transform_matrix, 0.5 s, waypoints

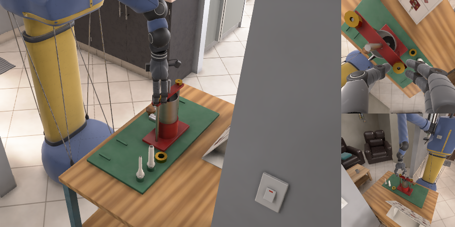R 856 -276 1139, 0 1 -100, 71 -71 -1, 37, tips 0 -30 176, 15 29 178, -15 29 178. Base. Camera 1561 -1261 2030, -42 65 -63, 82 57 5
matrix: 0.706 0.708 -0.002 0.856 0.708 -0.706 0.010 -0.276 0.006 -0.008 -1.000 1.139; gripper: 0.037; thumb: 0.000 -0.030 0.176; index: 0.015 0.029 0.178; middle: -0.015 0.029 0.178
base: 0.000 0.000 0.000

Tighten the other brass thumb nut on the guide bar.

matrix: 0.737 0.676 -0.003 0.856 0.676 -0.737 0.009 -0.274 0.004 -0.009 -1.000 1.139; gripper: 0.026; thumb: 0.000 -0.025 0.176; index: 0.015 0.023 0.178; middle: -0.015 0.023 0.178
base: 0.000 0.000 0.001
